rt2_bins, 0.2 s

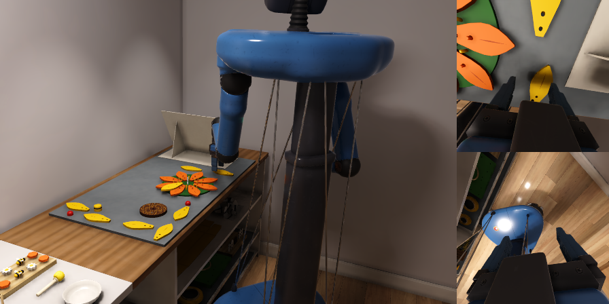R 240 -215 768, 0 0 -100, 0 -100 0, 94. L 531 85 806, 0 0 -100, 68 -73 -1, 70. Base. Camera -1228 828 1527, 86 -39 -32, -40 -91 4

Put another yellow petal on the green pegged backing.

0 128 128 128 128 128 128 0 133 115 124 127 128 114 65 128 128 128
